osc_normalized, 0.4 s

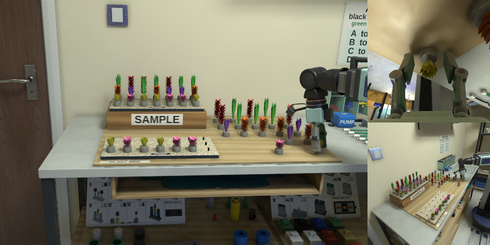R 248 -389 35, -15 15 -98, -71 -71 0, 48. Base. Camera 836 690 445, -11 -95 -29, -99 11 3

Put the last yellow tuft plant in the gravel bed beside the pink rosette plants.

[-0.001, 0.000, -0.004, 0.000, 0.000, 0.000, 0.58, 0.000, 0.000, 0.000]
